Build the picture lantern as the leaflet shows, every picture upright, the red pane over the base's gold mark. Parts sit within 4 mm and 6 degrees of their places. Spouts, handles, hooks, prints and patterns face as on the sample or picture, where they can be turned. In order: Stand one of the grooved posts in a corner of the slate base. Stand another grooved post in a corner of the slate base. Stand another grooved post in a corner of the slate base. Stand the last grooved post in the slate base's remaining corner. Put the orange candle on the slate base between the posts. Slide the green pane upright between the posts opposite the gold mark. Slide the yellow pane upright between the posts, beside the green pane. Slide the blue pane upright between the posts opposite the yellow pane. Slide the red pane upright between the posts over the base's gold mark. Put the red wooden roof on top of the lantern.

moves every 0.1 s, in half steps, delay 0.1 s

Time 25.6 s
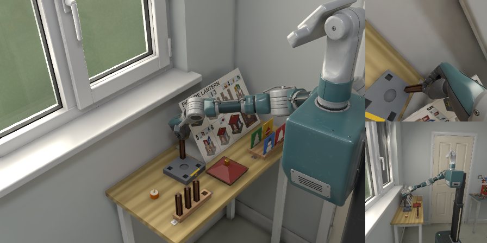C536 R485773599513598515422501562000t513541624i517551625m506544568r490541561l478540555e579709561

R504476498
R502474497t502508498i502491497
Rt502509497i502490496
R501494496t502510497i502489496m500500499r499501499l500500499
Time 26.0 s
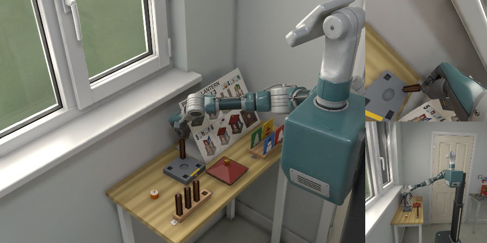C536 R486769600514598515422501562000t514541624i517551625m506544568r490541561l478540555e580708563

Rt502511496i501488495m500500498r499501498
Rt503512496i502487495l500501498
Rt503513495i503486494m500501498r500500498
Rt502506498i501494498m500500497r500501497l501501498
Rt501503499i499496499m500501498r500501499
